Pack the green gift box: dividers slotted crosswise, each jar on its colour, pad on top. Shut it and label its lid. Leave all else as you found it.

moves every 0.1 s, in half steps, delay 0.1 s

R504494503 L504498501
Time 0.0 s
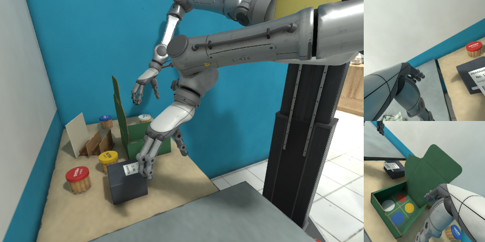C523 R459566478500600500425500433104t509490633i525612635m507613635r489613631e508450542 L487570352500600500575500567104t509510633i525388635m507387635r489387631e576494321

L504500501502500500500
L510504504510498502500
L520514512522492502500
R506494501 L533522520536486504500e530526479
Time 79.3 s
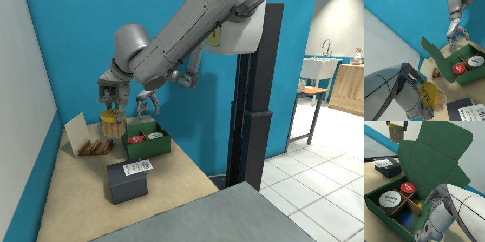C523 R456585477510598486414502449049t511506634i516596635m507547580r489543571e515560571 L450549387477597500566515426042t512490634i516411636m507452568r489453560e544459339

R415494558502536502500e480496497 L589526538504486499500t500481498
R413492556502536502500e473494491 L571542557502486498500t500481498
R411494555500538500500e472496485 L550548574502484498500t500481498
R410492551500536500500 L521544587502484498500t500481498
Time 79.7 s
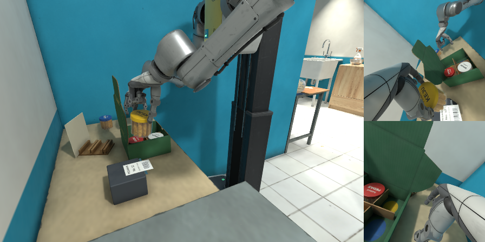C523 R437584490505599484403501474049t511506634i516596635m507547580r489543571e512559571 L469554394477597499574517435042t512490634i516411636m507452568r489453560e558461338

R410488549502536502500 L499540595501484496500t500481498
R408486549502536502500 L481534598499486496500t500481498
R408488549500536502500 L469526598499486494500t500481498
R409488545500536502500 L459520594499484494500t500481498e391574532
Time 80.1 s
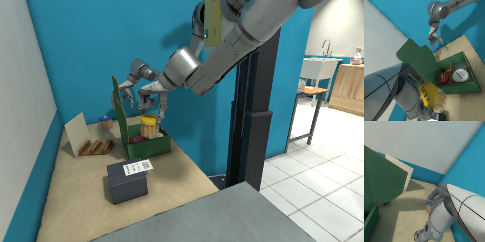C523 R417582500501598483400501502049t511506634i516596635m507547580r489543571e504558567 L470564413480598497582515444042t512490634i516411636m507452568r489453560e546476339

R409490543502536500500 L453516593499484494500t500481498e385570545
R412498539502530500500 L447514592497484493500t500481498e385568555
R419508534500524502500 L444512590497484493500t500481498e385560567
R443524524500514502500 L440510587497484495500t500481498e390550574
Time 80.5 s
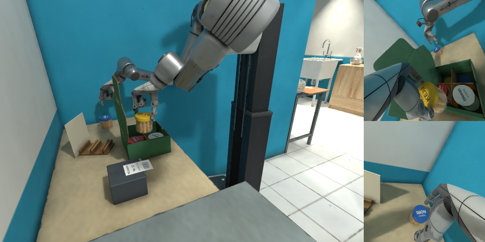C523 R396581510497599483404502527049t511506634i516596635m507547580r489543571e493554561 L459569433486599495589510455042t512490634i516411636m507452568r489453560e521492348

R469540515 L440510587495484493500t500481498e394542581
R489546506 L443510579495486493500t500481498e407534581
R500540502 L449510570497486495500t500481498e422524576
R504526501 L463516550496490497500t500481498e449524560
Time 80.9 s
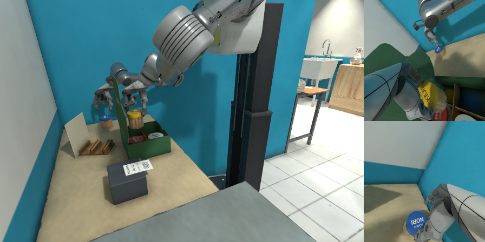C523 R387588513496598483406502533049t511506634i516596635m507547580r489543571e489552559 L446572451493599490594503465042t512490634i516411636m507452568r489453560e499502364

L476522530498494498500t500481498e473522540
L490518512t500481498
Lt500481498
Lt499481498
